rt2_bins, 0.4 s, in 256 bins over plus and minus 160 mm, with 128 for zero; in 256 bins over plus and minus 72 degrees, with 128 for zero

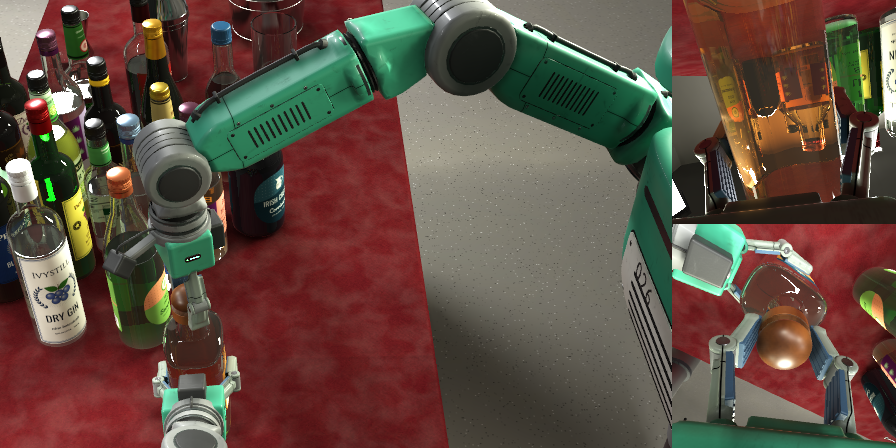R 639 -129 221, 0 0 -100, 42 -91 0, 42. L 640 -132 98, 6 -94 -34, 100 6 0, 73. Base. Camera 503 681 1068, -4 -75 -66, -100 4 1

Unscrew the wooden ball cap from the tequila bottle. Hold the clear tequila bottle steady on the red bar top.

0 128 128 128 128 128 128 183 128 128 128 128 127 128 116 128 128 128
